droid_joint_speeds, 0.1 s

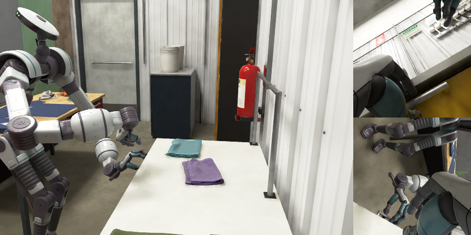R joints 70 51 -50 92 -66 84 26, 690 -194 937, 39 68 -62, -92 31 -24, 25, tips 22 36 153, 30 81 154, 6 81 155. L joints 47 23 -77 73 -101 -79 133, 693 20 734, 99 -7 -11, -11 1 -99, 32, tips 21 -32 153, 30 -84 155, 6 -84 154. Torso joints 486. Base. Camera 1114 -1736 1502, -13 96 -26, 99 13 0

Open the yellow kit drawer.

[0.00, 0.00, 0.00, 0.00, 0.00, 0.00, 0.00, 0.79, 0.000, 0.000, 0.000, 0.000, 0.000, 0.000, 0.000, 0.000, 0.000, 0.00, 0.00, 0.00, 0.00, 0.00, 0.00, 0.00, 0.74, -0.001, -0.016, 0.000, 0.000, 0.020, 0.000, 0.000, 0.012, -0.001, 0.000, 0.000, 0.000, 0.00]
